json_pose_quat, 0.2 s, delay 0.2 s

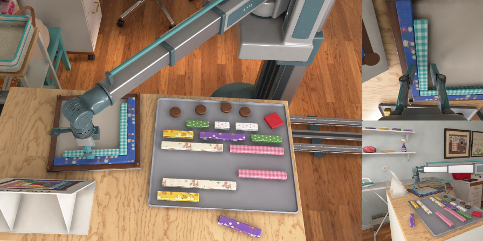R 674 642 44, 0 0 -100, 9 -100 0, 37. Camera 373 1256 1220, -1 -54 -84, -100 -3 3
{"arm": {"position": [0.674, 0.642, 0.044], "rotation": [0.000, 0.999, 0.047, -0.001], "gripper": 0.037}}

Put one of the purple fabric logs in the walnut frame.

{"arm": {"position": [0.583, 0.623, 0.065], "rotation": [0.000, 0.999, 0.037, -0.001]}}
